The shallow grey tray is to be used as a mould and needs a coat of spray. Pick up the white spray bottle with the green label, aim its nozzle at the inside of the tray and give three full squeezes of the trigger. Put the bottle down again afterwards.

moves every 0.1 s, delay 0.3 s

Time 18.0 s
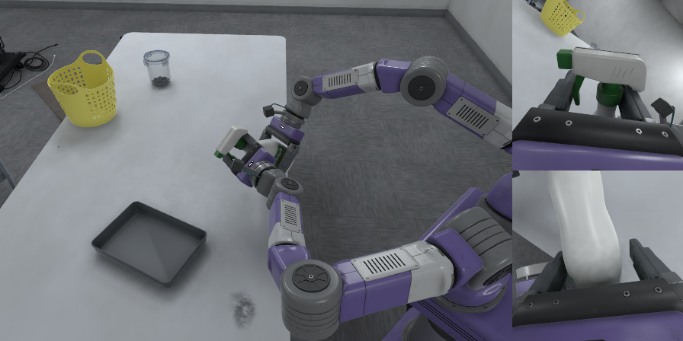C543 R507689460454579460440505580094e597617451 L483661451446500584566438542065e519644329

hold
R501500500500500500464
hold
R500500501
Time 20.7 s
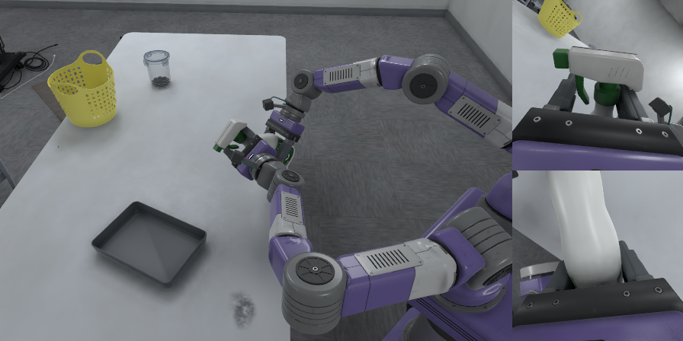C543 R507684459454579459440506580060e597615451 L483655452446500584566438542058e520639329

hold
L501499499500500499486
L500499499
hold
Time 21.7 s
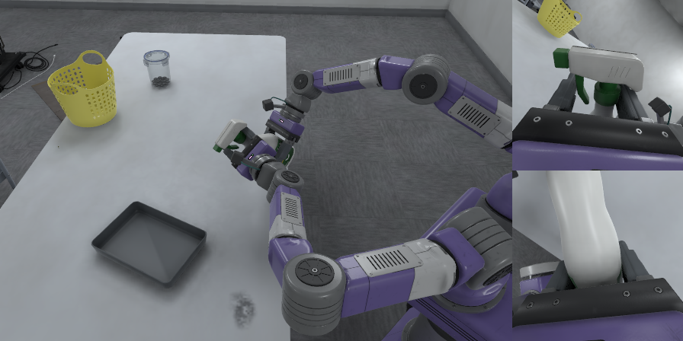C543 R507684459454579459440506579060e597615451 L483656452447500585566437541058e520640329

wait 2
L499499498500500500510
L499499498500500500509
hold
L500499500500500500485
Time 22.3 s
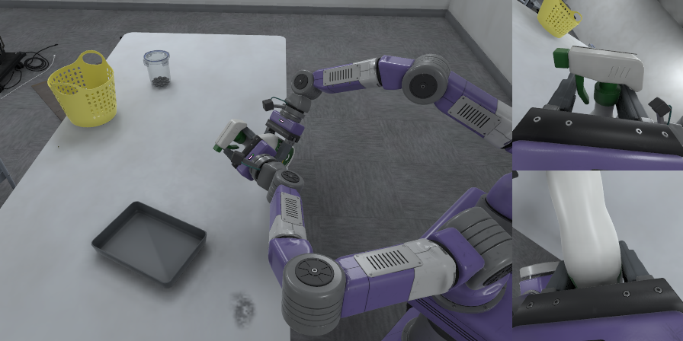C543 R507684460454579459440506580060e597615451 L483656452447500585566438542068e520640329

hold
L499500498
L499500498
L499500498500499500493
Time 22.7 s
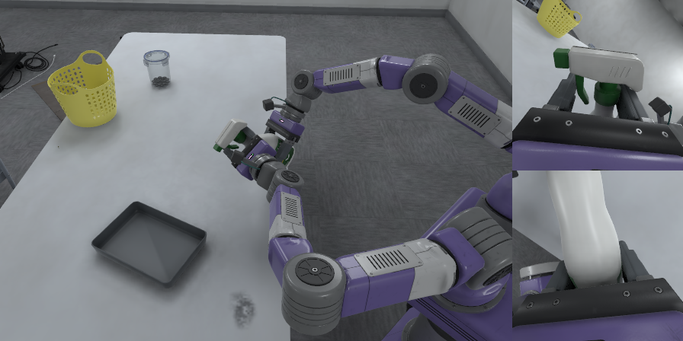C543 R507684459454579459440506580060e597615451 L483656452447500585567438542059e520639329

L499500499500499500504
hold
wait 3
L499500498500500500510
L499500498500500500506
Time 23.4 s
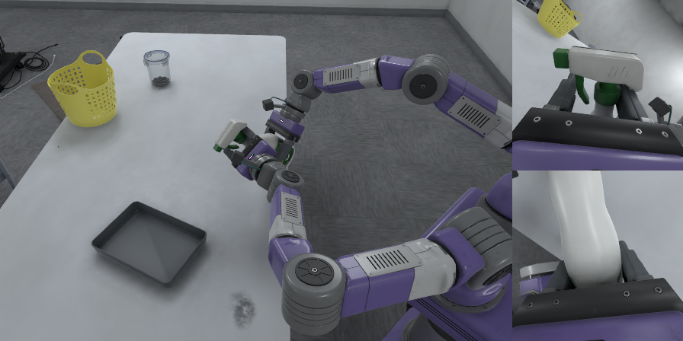C543 R507684459454579459440506579060e597615451 L483656452447500585566438542058e520640329

hold
hold
R501501500 L500502499
R501505500 L500506499501500499497
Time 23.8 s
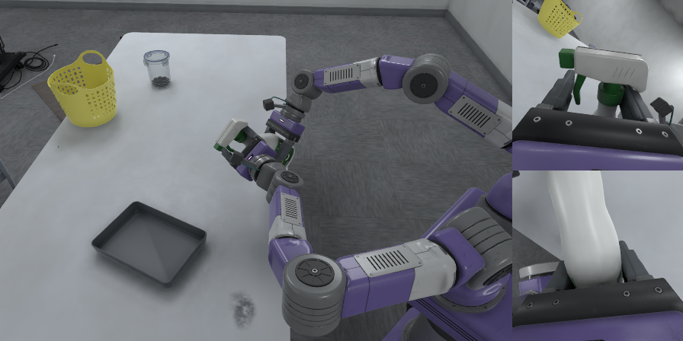C543 R507684460454579459440506579060e597615451 L483656452447500585567438542066e520640329

R500509500 L500510499
R500511501 L500512500500500500496
R501509501500500500524 L501510500500500500509
R501503501
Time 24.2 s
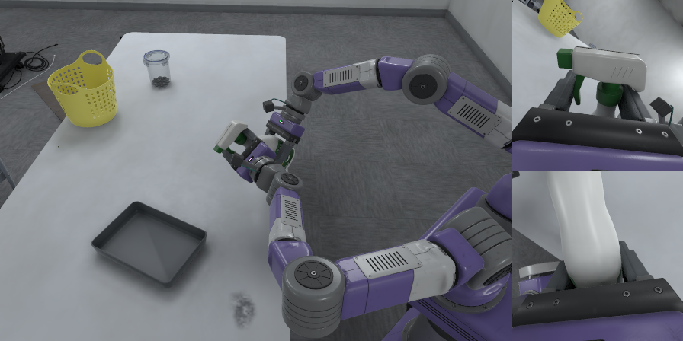C543 R507686459454579459440506580060e597616451 L483658451447500585566438542065e520643329

L500501499
hold
hold
hold
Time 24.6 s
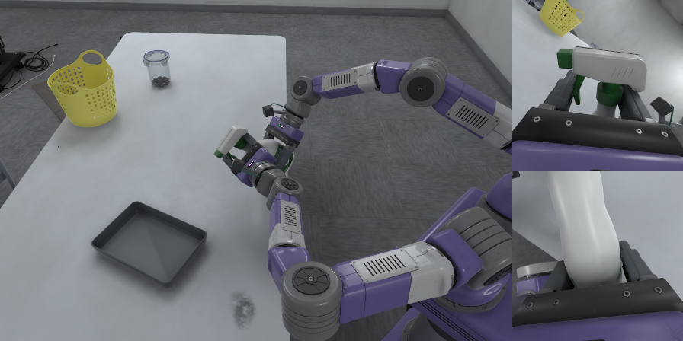C543 R507689460454579459440506579073e597617451 L483661451446500584566438542066e520645329

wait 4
R500501499
hold
hold
hold
R506490506500500500510
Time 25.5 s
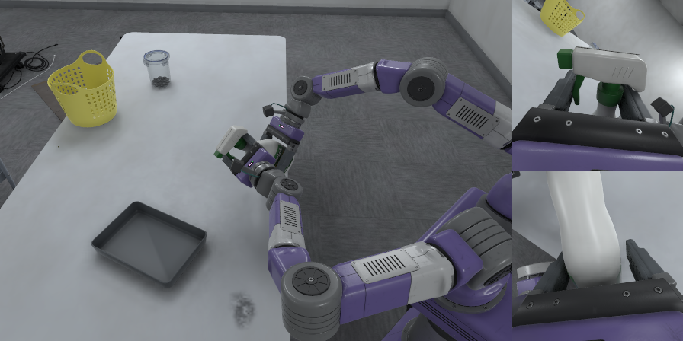C543 R507689460454579459440506580084e597617451 L483661451447500585566438542066e520645329

R513479512
R520470519
R524467522 L501499501
R527466524 L503497503498500502500
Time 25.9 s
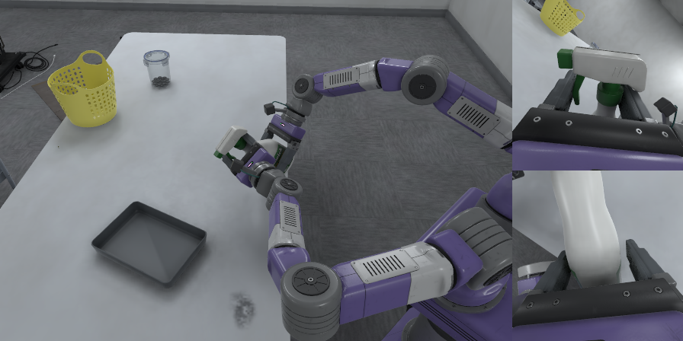C543 R509685462454579459440506580084e599614452 L483661451447500585566438542066e520645329

R530468525500500500500 L506494506496500505500
R532471528 L508491511494500508500
R532475528 L510489515492499510500
R527482523 L511489516491499511500
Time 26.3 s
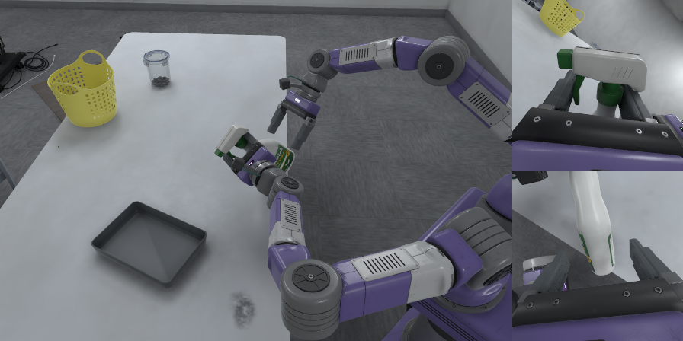C543 R521670472454579460440506580094e608603456 L484660453447500585568441543066e519643330

R520489517e510494503 L510488515490499511500
R511495509 L508484513491498511500
L505479510492496510500
L497473506493492507500
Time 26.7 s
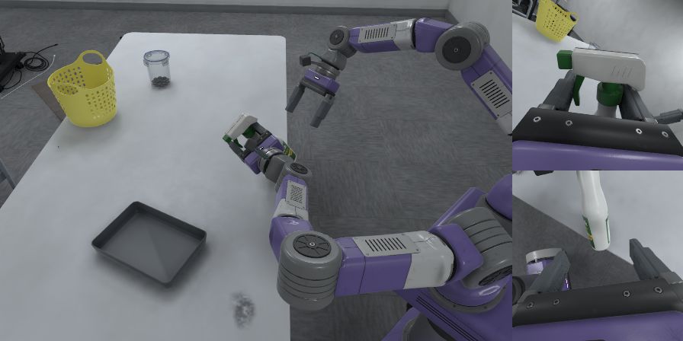C543 R532662481454579460440506580094e615598459 L488656458446502584575456550066e518634336

L488471502495489505500
L481473499497487503500
L477476496498487502500
L475479495498486501500
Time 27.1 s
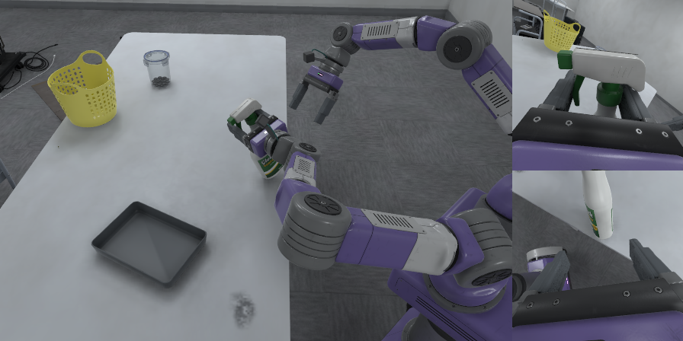C543 R534662483454579459440506580094e616598459 L488648462438505578575474561065e520620345

L474483494499486500500
L473488495499486500500
L471492494499486500500
L472494495499486500500
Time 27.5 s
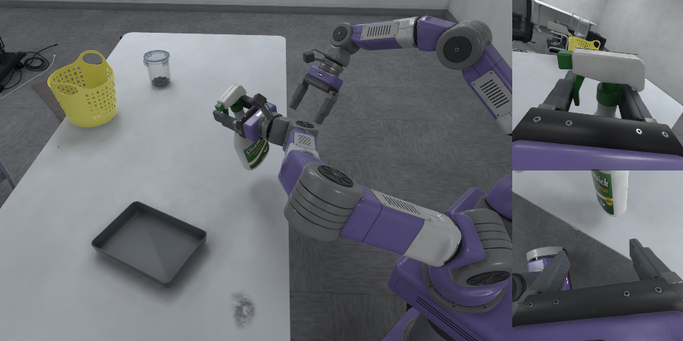C543 R534662483454579459440506580094e616598459 L476638460422505562560481578065e523611353

L472497495499486500500
L472498496499486500500
L472498495498486500500
L472498497498486500500
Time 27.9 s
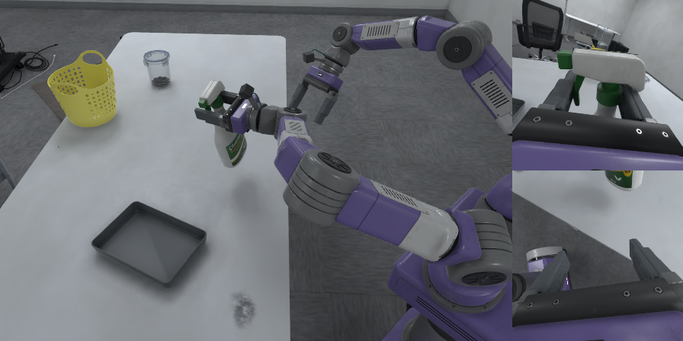C543 R534662483454579459440506580094e616598459 L464636458410506544542485589065e523612361

L472498498498486500500
L473501501497487500500
L473504503496487500500
L473511505494487500500
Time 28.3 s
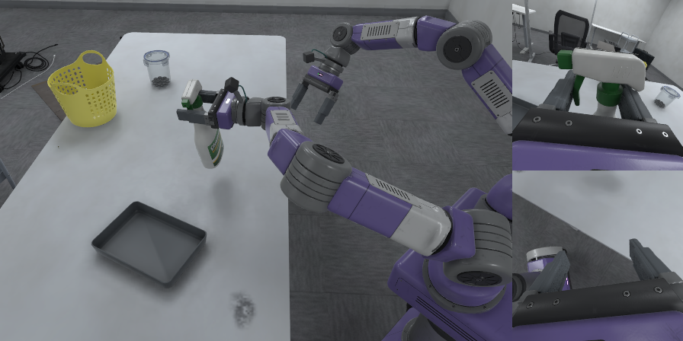C543 R534662483454579459440506580094e616598459 L452636457404507526525490596065e523615369

L474518507494488500500
L478523509494491499500
L483524511493494499500
L488522511494496499500
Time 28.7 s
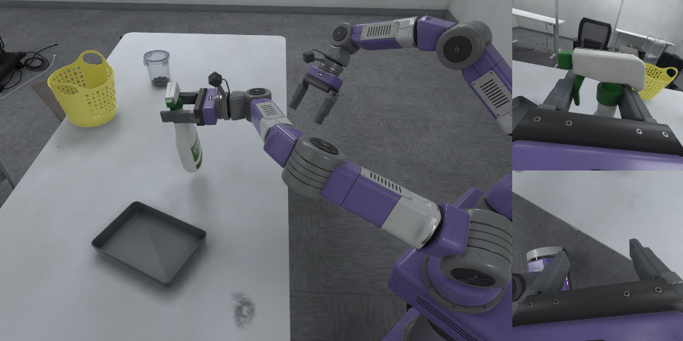C543 R534662483454579459440506580094e616598459 L439641459400508503503500600065e526626389

L494516509495498500500
L499510506497500500500
L505505504
L509505503
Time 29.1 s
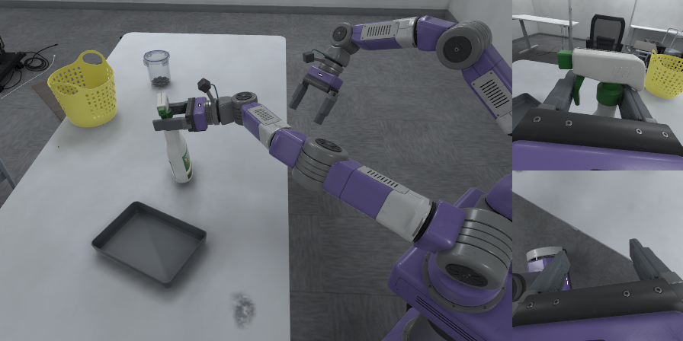C543 R534662483454579459440506580094e616598459 L433651463401509495495508600065e532637402

hold
hold
hold
L500506501501500499519
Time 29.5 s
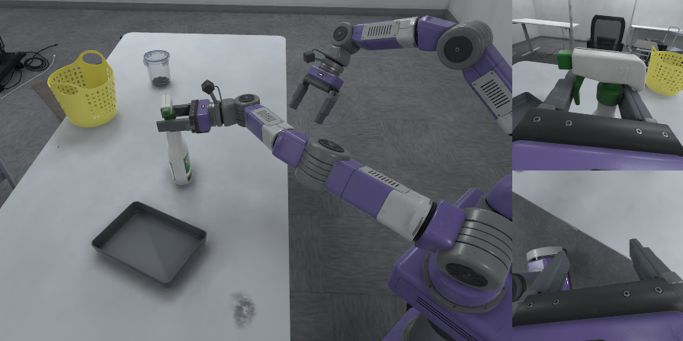C543 R534662482454579459440506580094e616598459 L435652464400508494495511599065e534640405

L501506501
L507506502
L515505502500501499524
L526501502
L536497502500500500507
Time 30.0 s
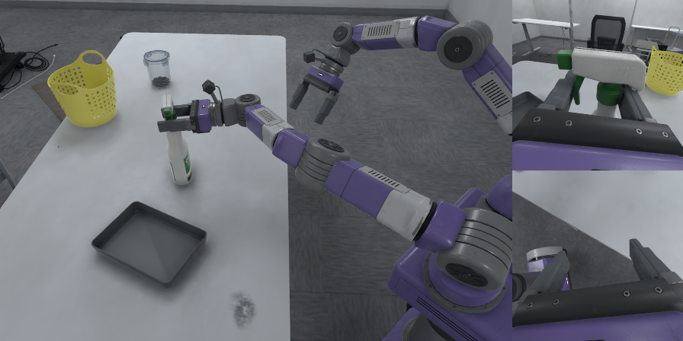C543 R534662482454579459440506580094e616598459 L436652464401508494495511599065e533639404

L543493503
L545490503
L541486502
L533486502
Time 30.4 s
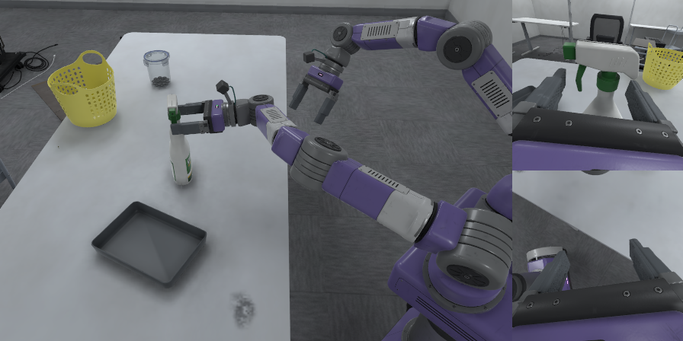C543 R534662482454579459440506580094e616598459 L449652465400508495496511599094e530631398

L519491502
hold
hold
hold
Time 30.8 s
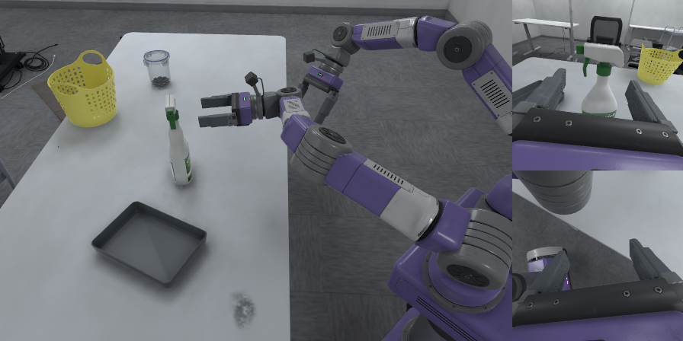C543 R534662482454579459440506580094e616598459 L464646466400508495496511599094e530625396

hold
hold
hold
hold
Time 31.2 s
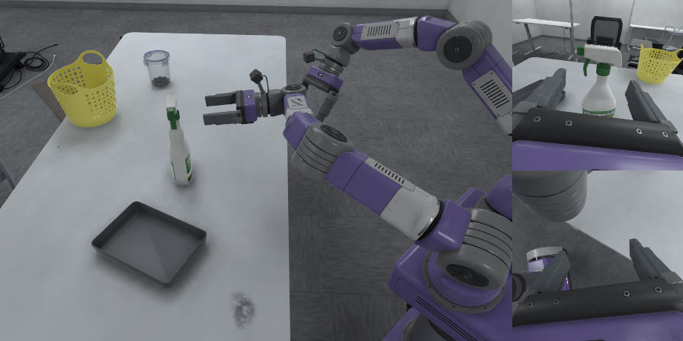C543 R534662483454579459440506580094e616598459 L465646466401509495496511599094e531625396

hold
hold
hold
hold
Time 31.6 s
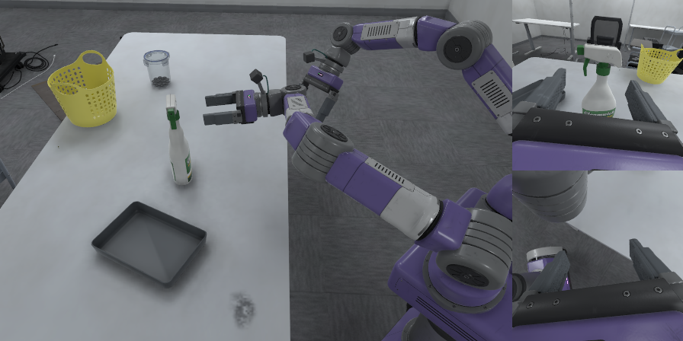C543 R534662483454579459440506580094e616598459 L465646466401509495496511599094e531625396

hold
hold
hold
hold
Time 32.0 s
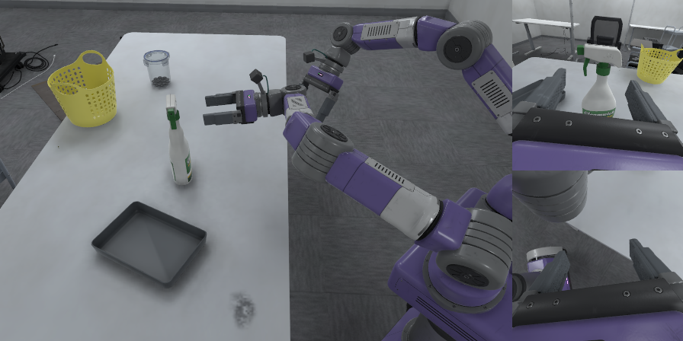C543 R534662483454579459440506580094e616598459 L465646466401509495496511599094e531625396

done
